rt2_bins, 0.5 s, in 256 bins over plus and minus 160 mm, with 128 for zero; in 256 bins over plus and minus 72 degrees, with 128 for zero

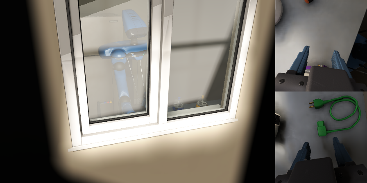R 661 -382 82, 14 40 -91, 95 -31 0, 56. L 261 -52 109, 3 -44 -90, -98 18 -12, 56. Base. Camera 1797 -1334 1094, -73 57 -39, 61 79 0

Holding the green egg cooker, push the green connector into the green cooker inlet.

0 134 136 111 128 128 128 122 128 128 128 128 128 128 102 128 128 128
